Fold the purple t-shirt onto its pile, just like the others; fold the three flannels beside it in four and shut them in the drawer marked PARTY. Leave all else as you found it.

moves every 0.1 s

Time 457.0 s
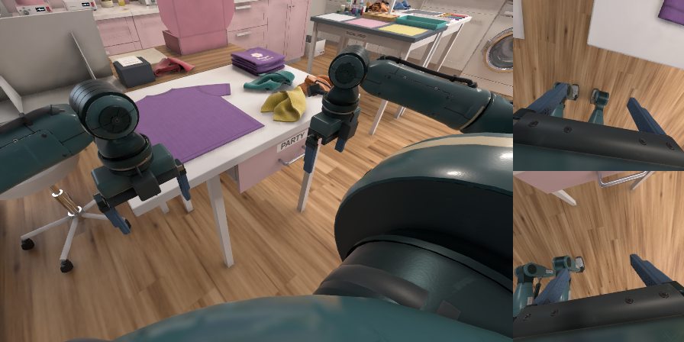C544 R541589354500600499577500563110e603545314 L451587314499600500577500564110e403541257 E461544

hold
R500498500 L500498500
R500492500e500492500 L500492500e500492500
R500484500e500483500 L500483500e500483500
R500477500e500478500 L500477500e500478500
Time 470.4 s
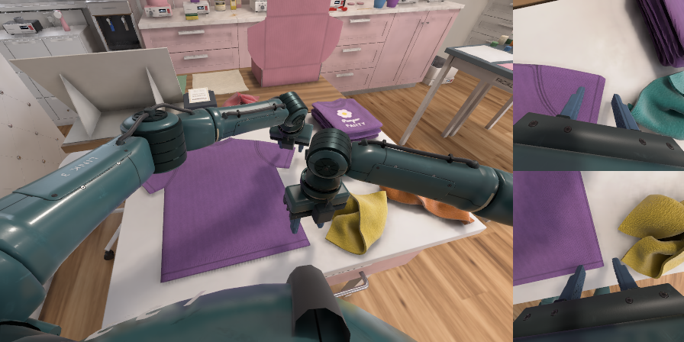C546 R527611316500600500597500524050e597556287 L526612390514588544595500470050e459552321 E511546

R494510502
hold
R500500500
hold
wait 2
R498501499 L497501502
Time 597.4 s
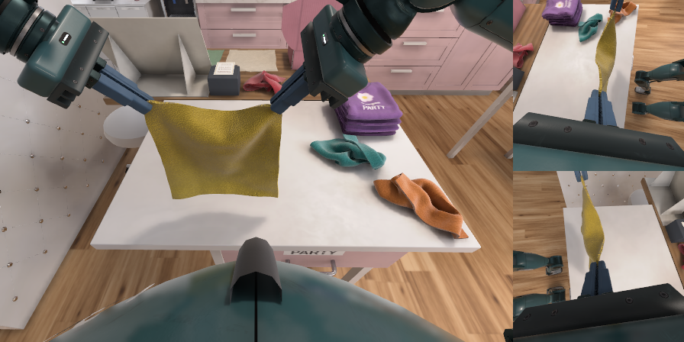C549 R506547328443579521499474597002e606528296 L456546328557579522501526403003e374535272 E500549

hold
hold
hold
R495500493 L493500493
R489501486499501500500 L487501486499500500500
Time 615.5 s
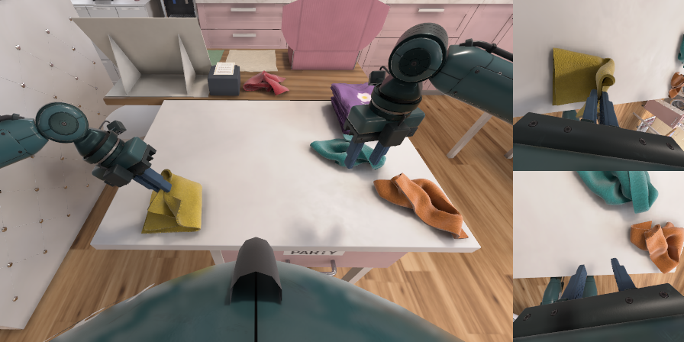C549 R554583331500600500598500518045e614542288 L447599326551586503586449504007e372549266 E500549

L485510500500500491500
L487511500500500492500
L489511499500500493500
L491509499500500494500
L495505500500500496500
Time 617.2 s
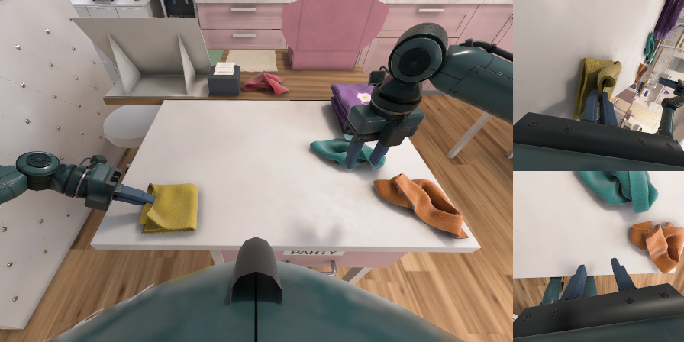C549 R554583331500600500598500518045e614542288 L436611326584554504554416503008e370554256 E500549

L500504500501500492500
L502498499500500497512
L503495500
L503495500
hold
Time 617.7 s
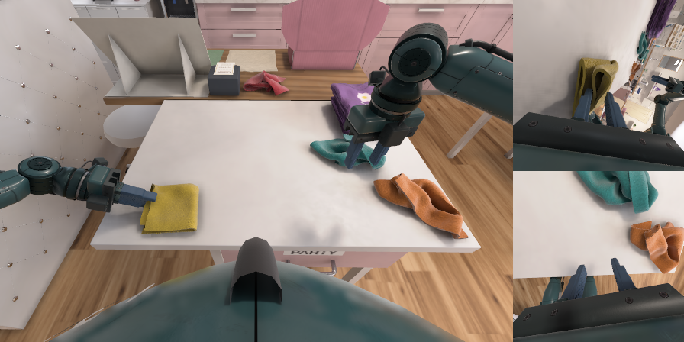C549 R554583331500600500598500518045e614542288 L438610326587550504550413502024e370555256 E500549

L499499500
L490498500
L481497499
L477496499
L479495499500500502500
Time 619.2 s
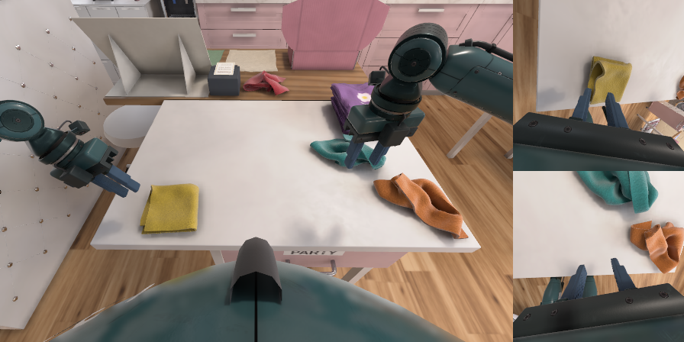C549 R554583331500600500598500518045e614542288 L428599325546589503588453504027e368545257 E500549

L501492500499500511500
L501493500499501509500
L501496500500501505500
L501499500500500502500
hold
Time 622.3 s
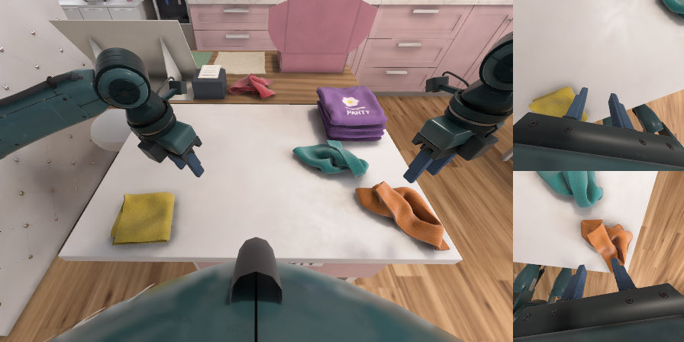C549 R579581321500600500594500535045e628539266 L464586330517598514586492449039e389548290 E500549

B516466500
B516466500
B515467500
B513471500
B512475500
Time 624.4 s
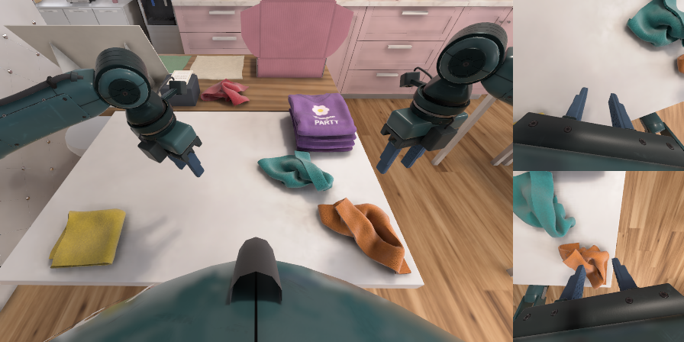C549 R567583329500600500597500525048e623541277 L464586330517598514586492449039e389548291 E500549

R467510521500509500503
R466513522500510500500
R465514523501510501503
R465516524501510501500
R466518524500510500500
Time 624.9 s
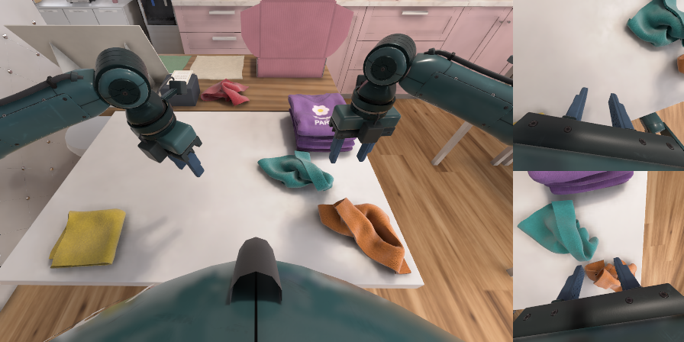C549 R548590341500600500600500507054e608546293 L464586330517598514586492449039e389548291 E500549

R466519524500511500500e468507524
R467521524501511501500e470506520
R470523524501511501500
R474526521500510500500
R482527515500508500500
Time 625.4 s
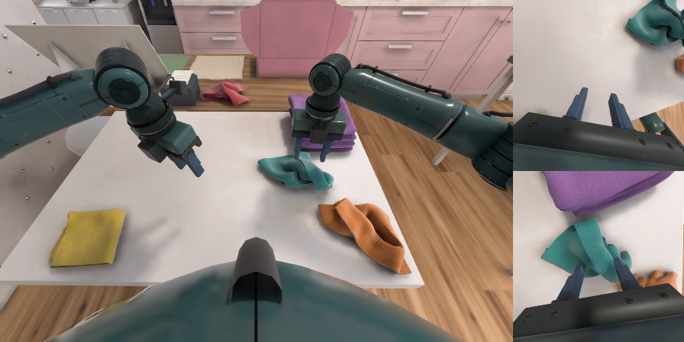C549 R532603353500600499599500487054e591551304 L464586330517598514586492449039e389548291 E500549

R489527509501506500500
R496526504
R498524502
R498518499
R497511496
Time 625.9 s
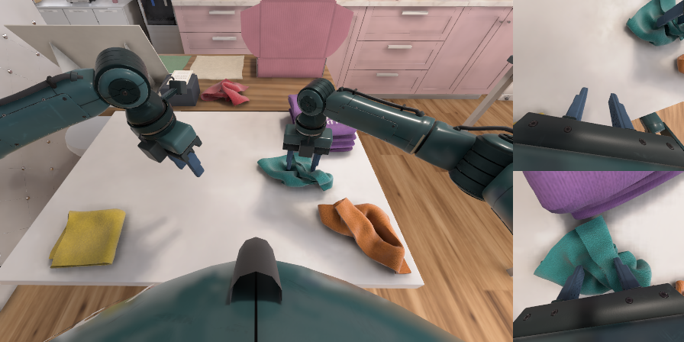C549 R530614354501600500599499483055e586557305 L464586330517598514586492449039e389548291 E500549

R494506493500500501500
R491504490
R489504486
R486504482
R485504479
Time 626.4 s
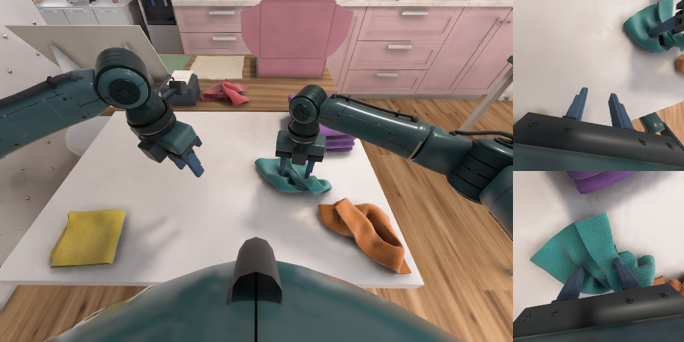C549 R525615349500600500599500483055e586558304 L464586330517598514586492449039e389548291 E500549

R483504477
R482504477
R482504476e497503500
R484504478
R486504481
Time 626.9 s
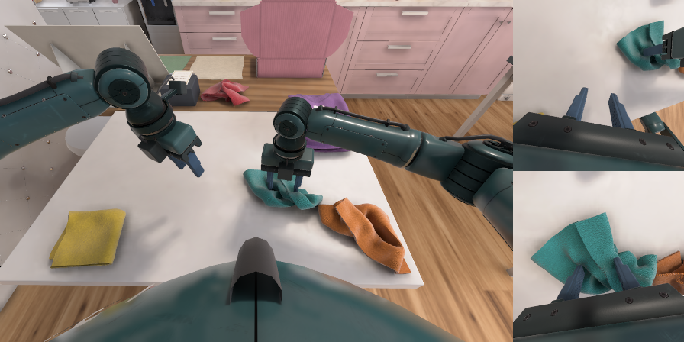C549 R516615338501600501599500483055e584560304 L464586330517598514586492449039e389548291 E500549

R491504487
hold
hold
hold
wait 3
R500493498
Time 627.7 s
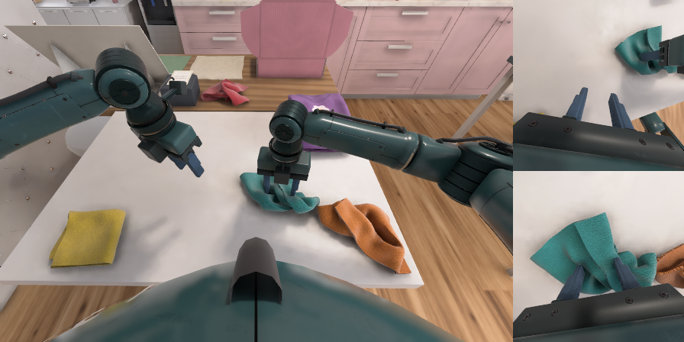C549 R514614335500600500599500483054e583560305 L464586330517598514586492449039e389548291 E500549

R500483498
R500478499500502500500
R500476501500505500497
R501478504500510501500
R502482507500516500494
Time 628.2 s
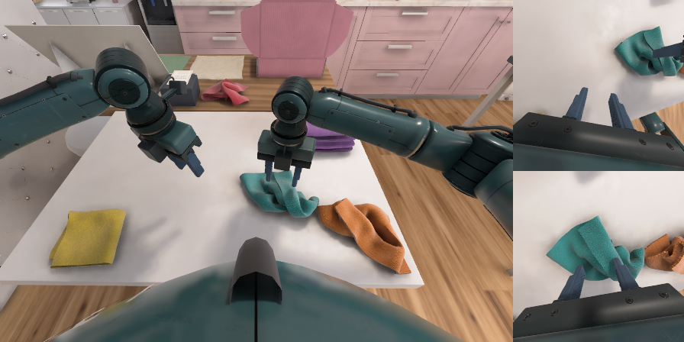C549 R515603336500600500596500472048e583556306 L464586330517598514586492449039e389548291 E500549

R502485512500519500500
R502487516500518500500
R503490519500518500500
R504494519500516500496
R504496518500513500500
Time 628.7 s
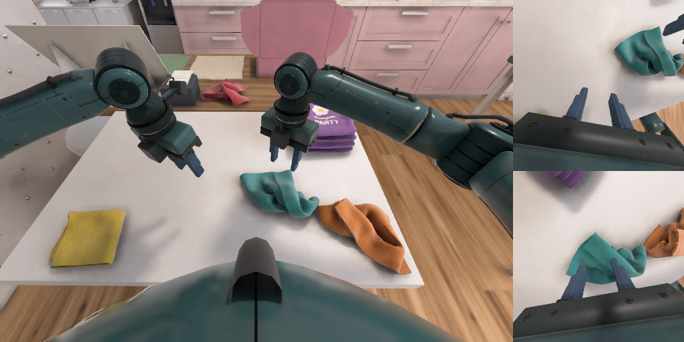C549 R516598345500600500582500442044e581554307 L464586330517598514586492449039e389548291 E500549

R503498516500511500500
R501500510500506500500
Re500496501
R500500500
hold
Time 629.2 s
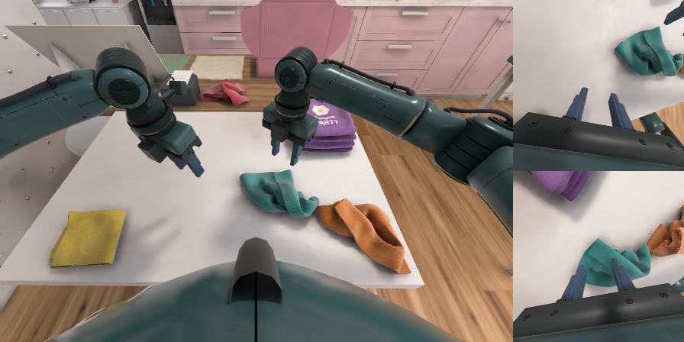C549 R517597348500600500577500436044e579552308 L464586330517598514586492449039e389548291 E500549

R500501501
R498509503
R496519505500500500495
R495528506499499499500
R494531507499498499494
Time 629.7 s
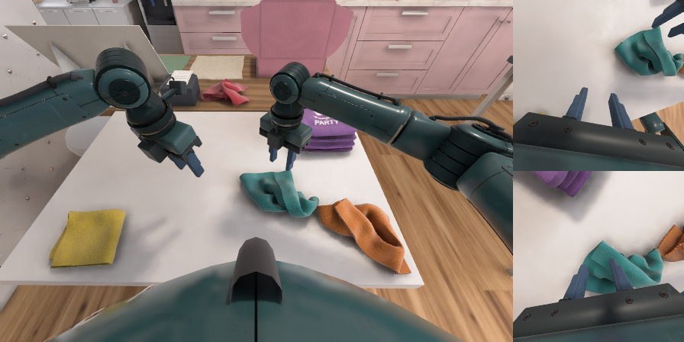C549 R515605350501600499578499437039e577555308 L464586330517598514586492449039e389548291 E500549

R494528507
R495523506500499500500
R498513504
hold
hold
hold
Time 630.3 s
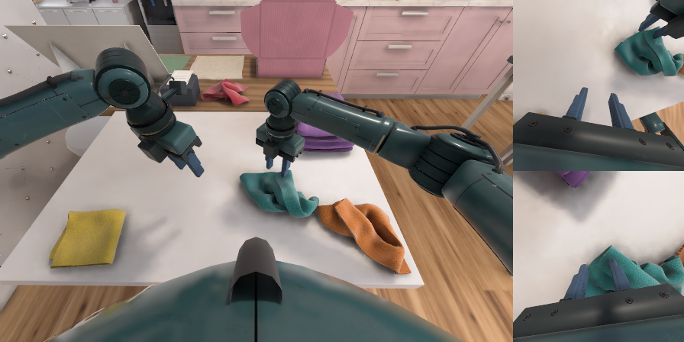C549 R513614353501600499579498438038e573559308 L464586330517598514586492449039e389548291 E500549

R500500500
R500501500
R500504500
R500506500
R500506500
R500506500
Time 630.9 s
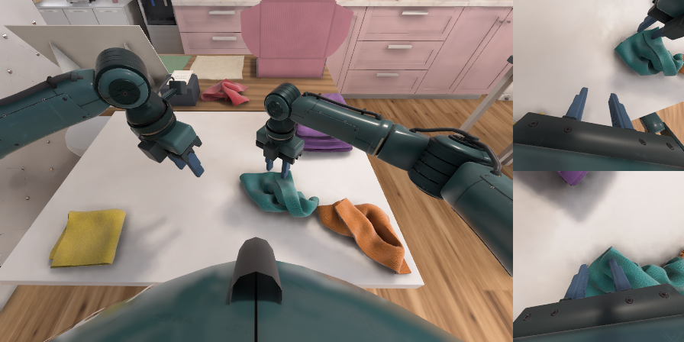C549 R513616353501600499579498438038e573560308 L464586330517598514586492449039e389548291 E500549

R500505500
R500504500500500500495
R501502499
R502502498500500499491
R502501498
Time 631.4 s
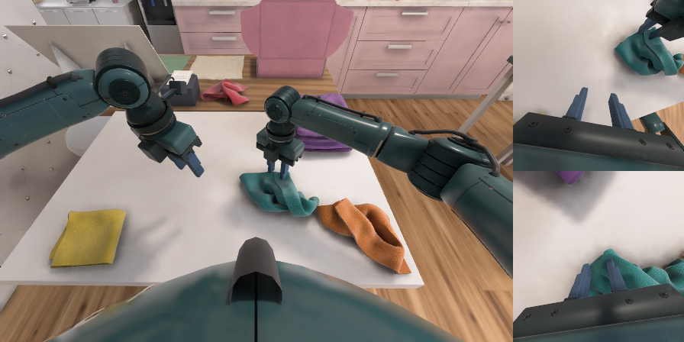C549 R514618353502600499579498438029e573561308 L464586330517598514586492449039e389548291 E500549

R502501498499500500495
R503501498
R502501498500500500495
R502501498
R502501498500500499495
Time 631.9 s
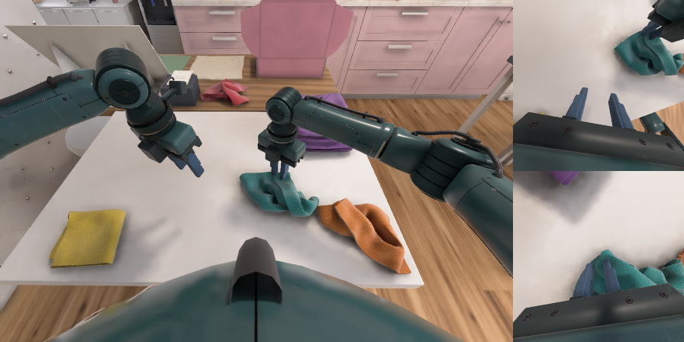C549 R515618352502600498579497438018e574561307 L464586330517598514586492449039e389548291 E500549

R503501498499500499500
R503501498499500499493
R504501498498500498493
R504501497498500498500
R502501498498500498500
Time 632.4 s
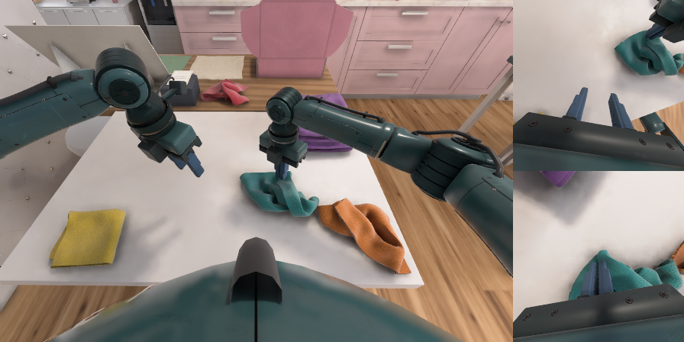C549 R517618350505600496579494438004e574560307 L464586330517598514586492449039e389548291 E500549

hold
hold
hold
hold
R501492499 L499498499501502498503
R501483497 L498496498503504497505
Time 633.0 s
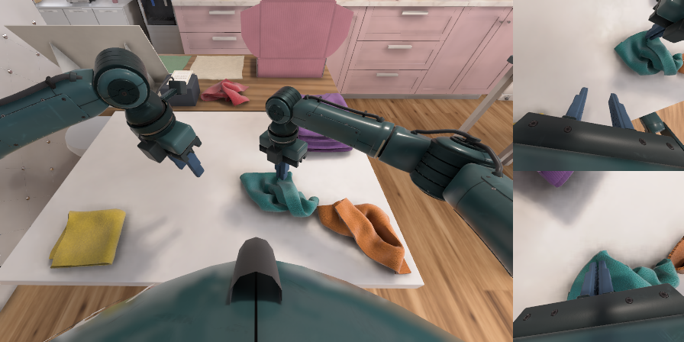C549 R517616350506600495578492439003e574560307 L464586330518597514585492448042e388548290 E500549

R500479497e504489503 L498496498504504496500
R500477497e504488503 L498496498504504495500
R500477496501498500500e505489502 L497496498504505494500
R500477495501496501500 L498495498505506494500
R500477495502493501500 L498495498505506494500
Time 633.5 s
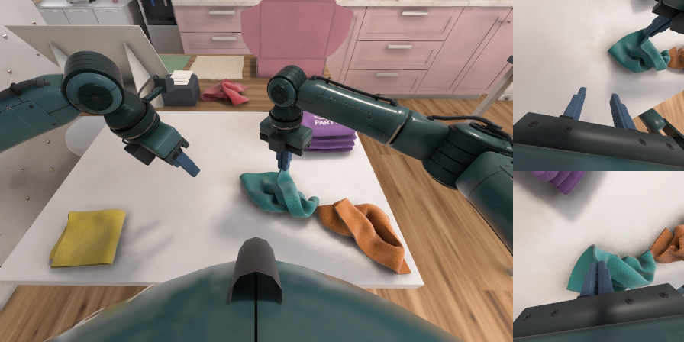C549 R517604348506600496580493441003e577554308 L463583329529594520579489439044e382548283 E500549

R499477495503489501500 L498495498505505494503
R499477493503487501500 L497495498505506494500
R499476493502487501500 L497495498505506494500
R498476493503486501500 L498495497506506493500
R498477492503486501500 L498496497506507493500
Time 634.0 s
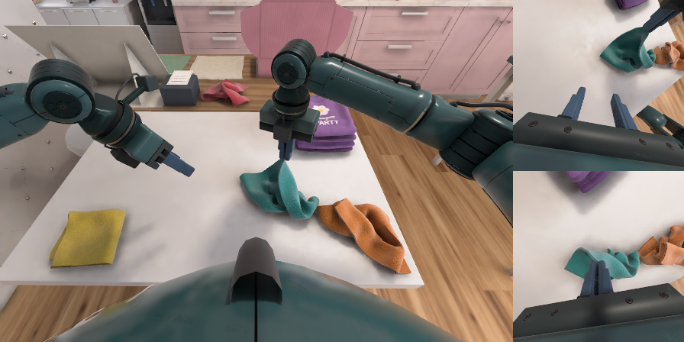C549 R516593345504600502591498458003e580549309 L461581328540588524571487431047e376548275 E500549

R498476492503485501500e509483500 L498496498506507492500
R498477492503484501500e510477500 L498495498506507492503
R498477493504484502500e510480499 L499495498506507493500
R498477493504484502500 L500495498506506493500
R499478493505484502500 L500496498505506494500
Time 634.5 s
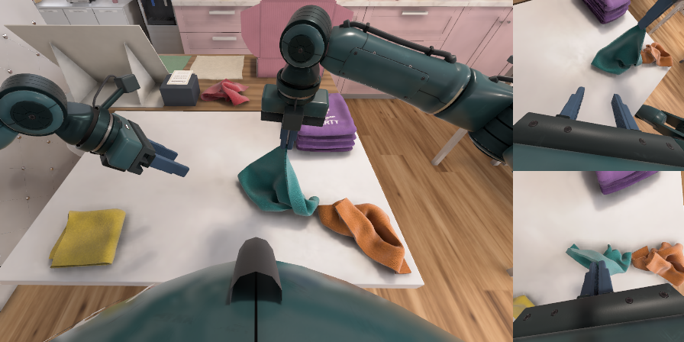C549 R515578340498599511599503489003e585540308 L461578327557577528558487420050e371547265 E500549

R499478493505483502500 L499496498505506494500
R499480493505483502500 L499495498505506494500
R499480494505483502500 L500495497505505494500
R498480494505482502500 L500496498505505494500
R498480494505482502500 L500497497505506494500
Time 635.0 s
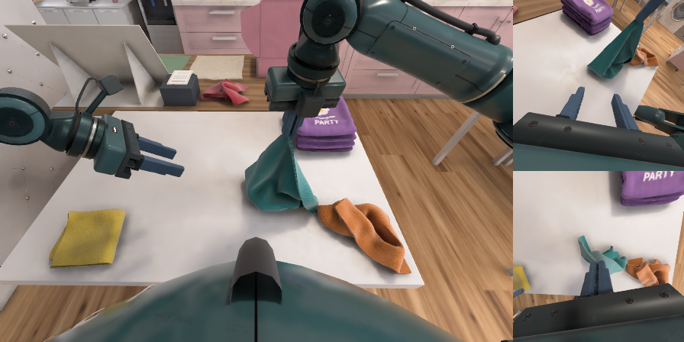C549 R514567337489598519597506523003e589536307 L460575325568568528547489413050e369546259 E500549

R499481494505482502500 L500496498505506493500
R499481494505482503500 L500496498505506493500
R498481494505482503500 L500496498505506494500
R498481494505482502500 L500497498505506494500
R499481494505482502500 L500497498505506494500
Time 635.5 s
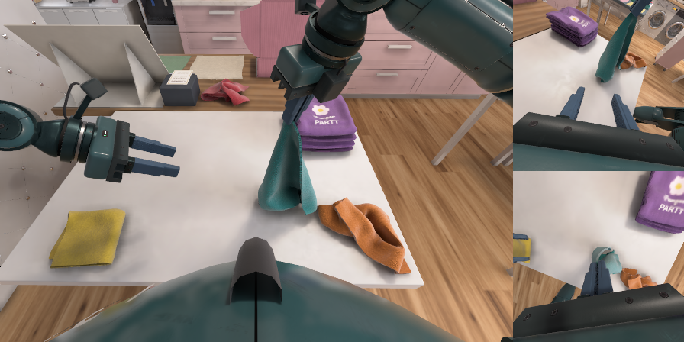C549 R514556333478595522583507555003e593533305 L461573324579556525536493407050e367545254 E500549

R499481494505482502500 L500497498505506494500
R499481494506483502500 L500497498505506494500
R498481494507484502500 L500497498505506494500
R498481494508485502500e506492496 L500497498505505494500
R499481494509486502500 L501497498505505495500
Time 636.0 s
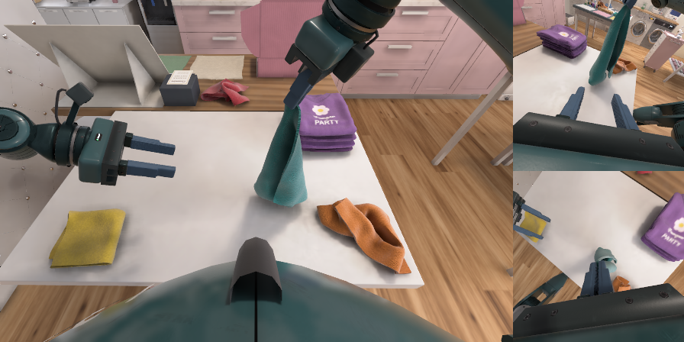C549 R513546330466591525562501579003e597531303 L461572323587545521524498403050e367546252 E500549

R499481494510486502500 L502497498505505495500
R499482495510486502500 L502498498504505495500
R498482495510486502500 L502498499504505495500
R498483495509487502500 L503497499504505495500
R499484495509488502500 L503497499504504495500
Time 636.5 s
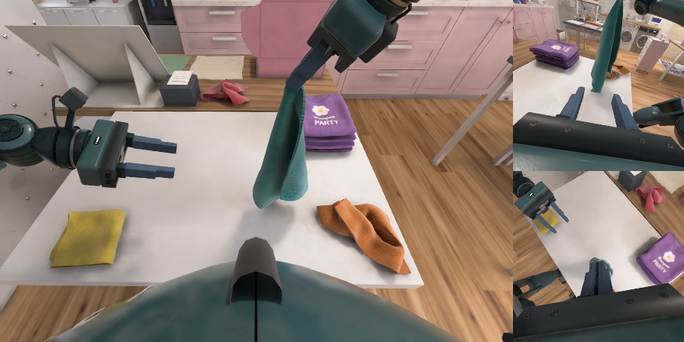C549 R512537327456585531541488590003e600529301 L462571322592536516516504401050e368548252 E500549

R499484495509488502500 L503498499504504495500
R499484495508488502500 L503498498504504495500
R498485496508489502500 L503498499503504496500
R498486496508490502500 L503499499503504496500
R499487496507490501500 L503499499503504496500
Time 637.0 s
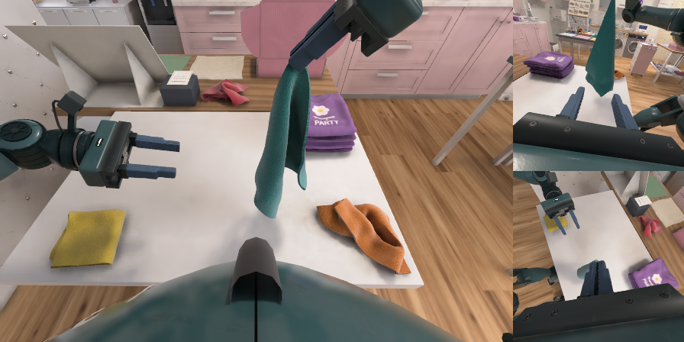C549 R511527325445577533520473594003e602529299 L463570321596526511508511401050e369552253 E500549

R499487496507490501500 L503499499503504496500e501502504
R499488497507491501500 L503499499503503497500
R499489497506492501500 L503498499503503497500
R499489497505492502500 L503499499502503497500
R499490497505492502500 L502500500502502498500
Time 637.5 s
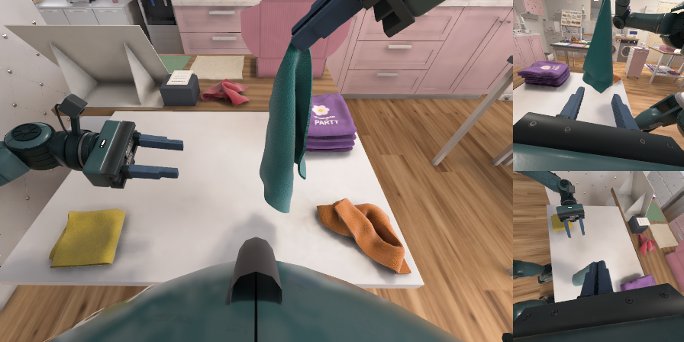C549 R511521323439572533506463593003e602529299 L465569321598520506503515401050e370554255 E500549

R500492498505494501500 L502499500502502498500
R500495499503497500500
R500499499501499500500
hold
hold
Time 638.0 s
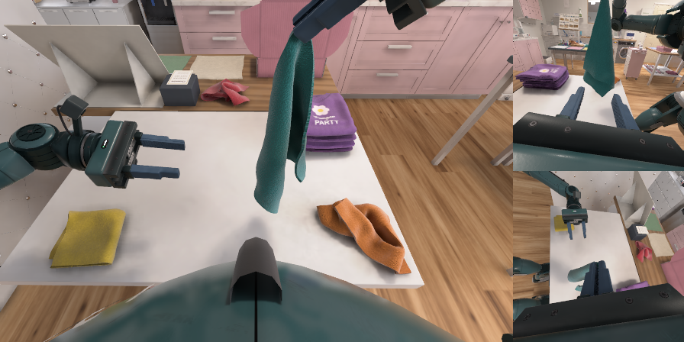C549 R511518322436569532500458591003e603530299 L466568321598517504501517402050e370555256 E500549

hold
hold
hold
hold
hold
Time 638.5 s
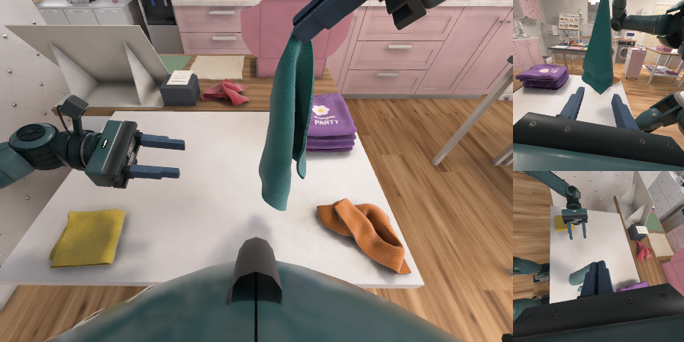C549 R511518322435569532500458591003e603530299 L466568321598517504501517402050e370555256 E500549

hold
hold
hold
hold
hold
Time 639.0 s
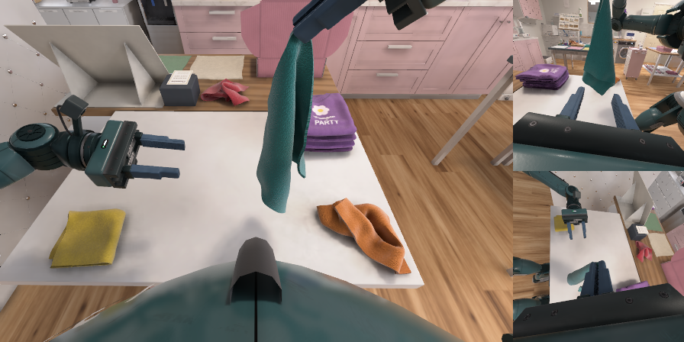C549 R511518322435569532500458591003e603530299 L466568321598517504501517402050e370555256 E500549

hold
hold
hold
hold
hold
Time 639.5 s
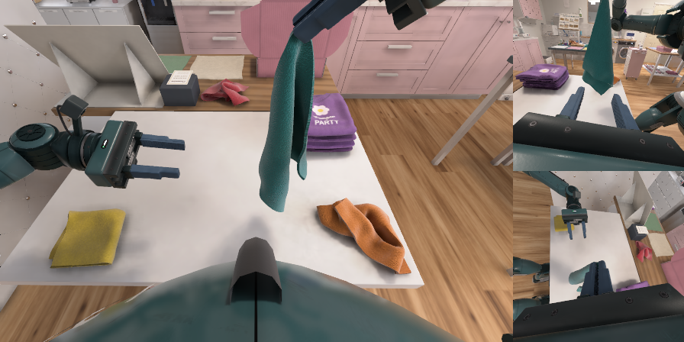C549 R511518322435569532500458591003e603530299 L466568321598517504501517402050e370555256 E500549

hold
hold
hold
hold
hold
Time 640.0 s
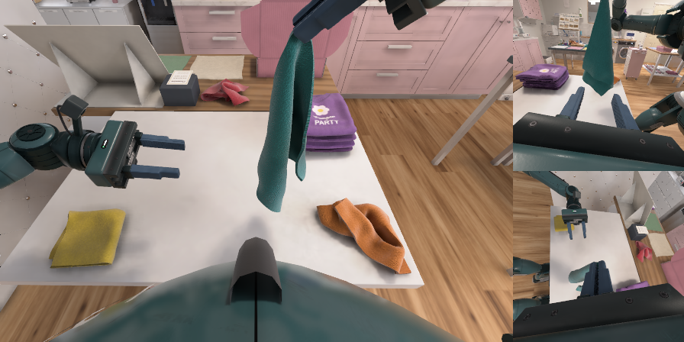C549 R511518322435569532500458591003e603530299 L466568321598517504501517402050e370555256 E500549

hold
hold
hold
hold
hold
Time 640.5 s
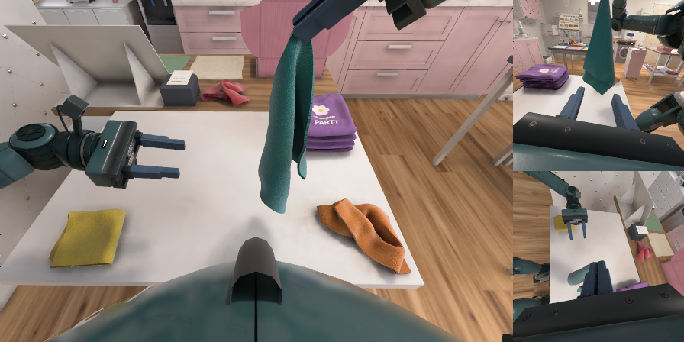C549 R511518322435569532500458591003e603530299 L466568321598517504501517402050e370555256 E500549

hold
hold
hold
hold
hold
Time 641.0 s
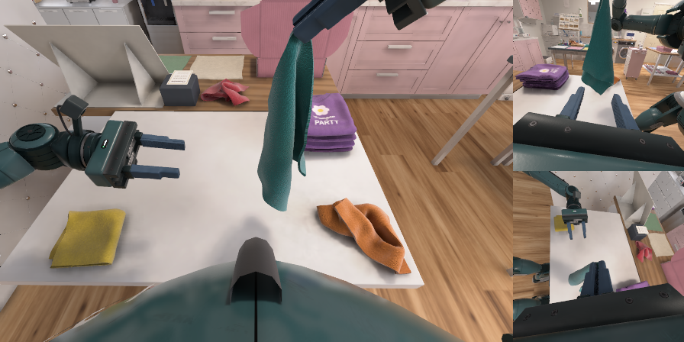C549 R511518322435569532500458591003e603530299 L466568321598517504501517402050e370555256 E500549

hold
hold
hold
hold
hold
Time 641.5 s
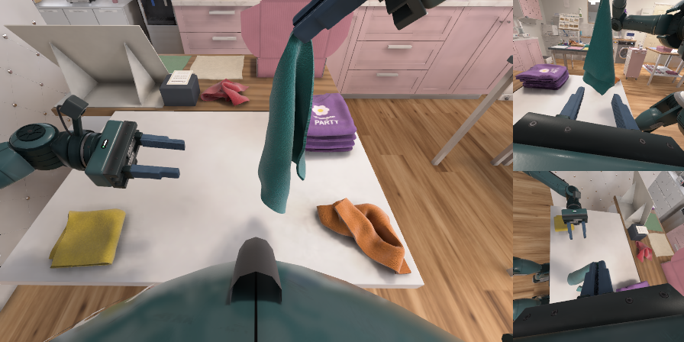C549 R511518322435569532500458591003e603530299 L466568321598517504501517402050e370555256 E500549

hold
hold
hold
hold
hold
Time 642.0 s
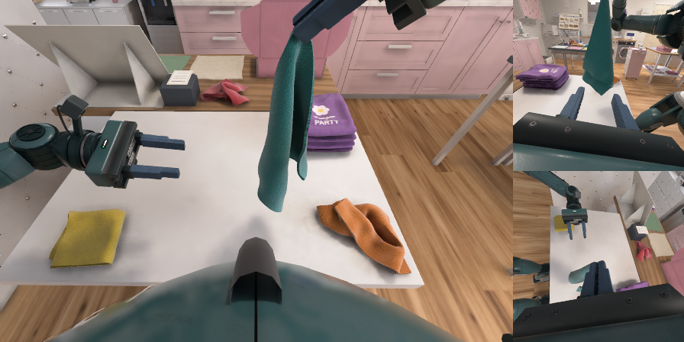C549 R511518322435569532500458591003e603530299 L466568321598517504501517402050e370555256 E500549

hold
hold
hold
hold
hold
hold
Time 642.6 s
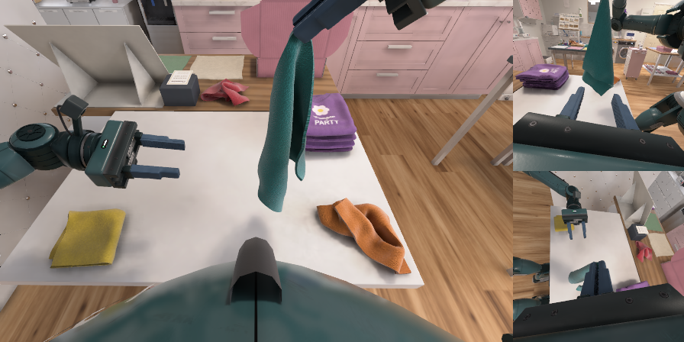C549 R511518322435569532500458591003e603530299 L466568321598517504501517402050e370555256 E500549

hold
hold
hold
hold
hold
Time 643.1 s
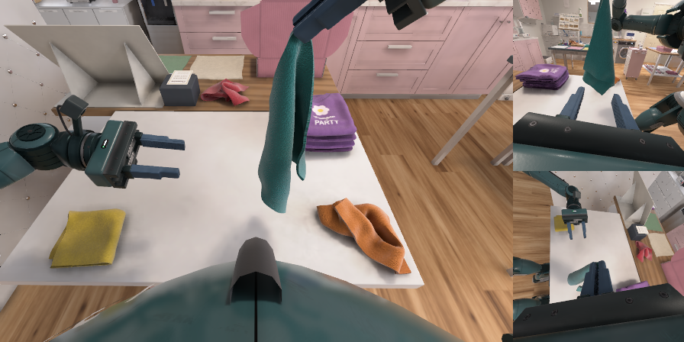C549 R511518322435569532500458591003e603530299 L466568321598517504501517402050e370555256 E500549

hold
hold
hold
hold
hold
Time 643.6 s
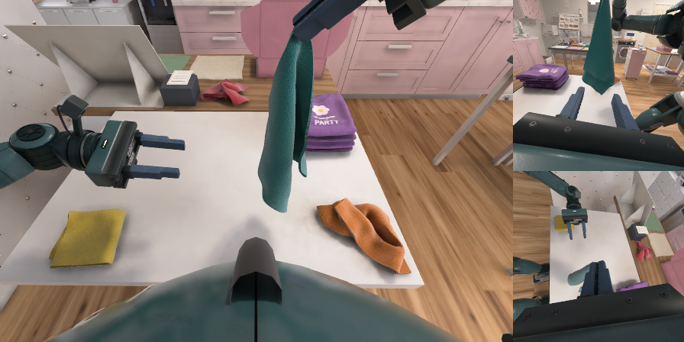C549 R511518322435569532500458591003e603530299 L466568321598517504501517402050e370555256 E500549

hold
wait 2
R499499500502497498500
R499499500504495496500
R499499500505494495500
R500498500506493495500
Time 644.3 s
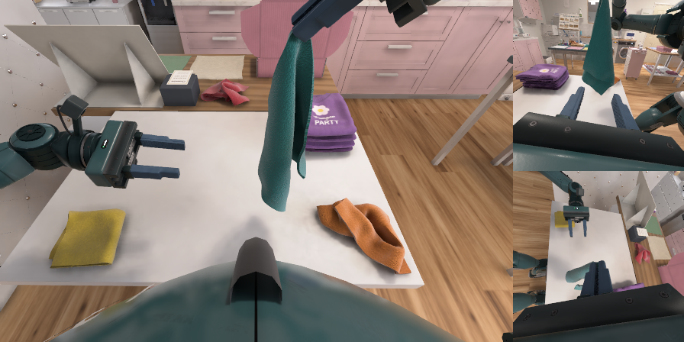C549 R510518322437571532492454588003e601529299 L466568321598517504501517402050e370555256 E500549

R500498500507492494500
R499498500507492493500
R499498500508491493500
R499498500508490493500
R499498500509490492500
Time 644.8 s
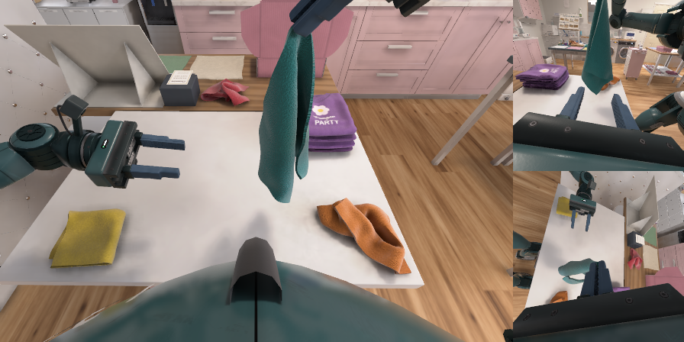C549 R510517322441574531472444578003e599526301 L466568321598517504501517402050e370555256 E500549

R499498500509490491500
R499498500510489491500
R499498500510488491500
R499499500510488491500
R499499500510488490500
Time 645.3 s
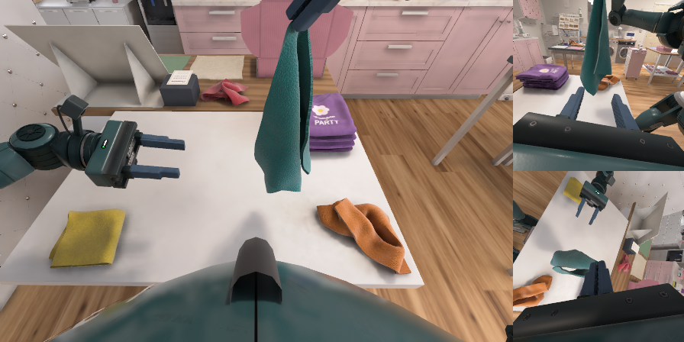C549 R509516322446578533447438558003e596523303 L466568321598517504501517402050e370555256 E500549

R499498500509487490500
R499498500508487490500
R499499500508487491500
R499499500507487491500
R499499500507487491500
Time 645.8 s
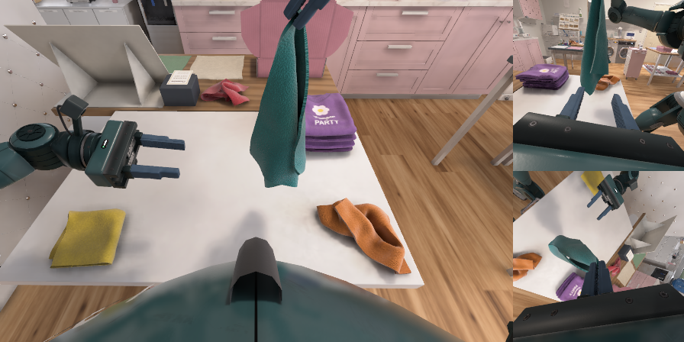C549 R509515322453581533424443532003e592520304 L466568321598517504501517402050e370555256 E500549

R499499500507488491500e497492500
R499499500507488491500e500488497
R499498500506488492500e503486495
R500499500506489493500
R500499500505490493500
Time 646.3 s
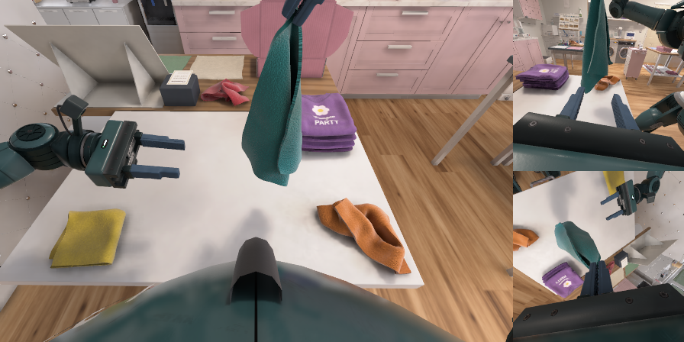C549 R509515322458584533412453507003e591514303 L466568321598517504501517402050e370555256 E500549

R499500500505491493500
R499499500505492494500e499492498
R499500500504493495500e501490496
R500499500503494496500e502491496
R500500500
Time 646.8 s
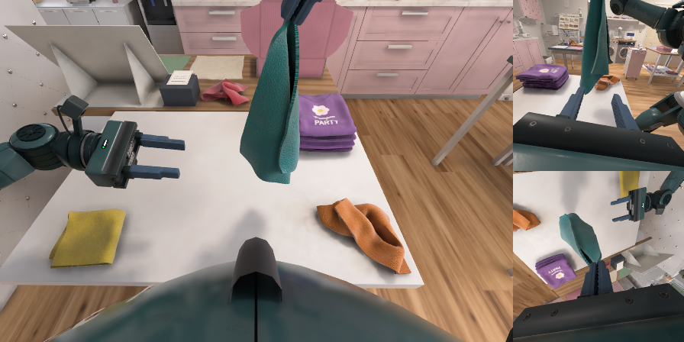C549 R508515322462586534408463491003e591510302 L466568321598517504501517402050e370555256 E500549

R500500500501499499500
hold
hold
hold
hold
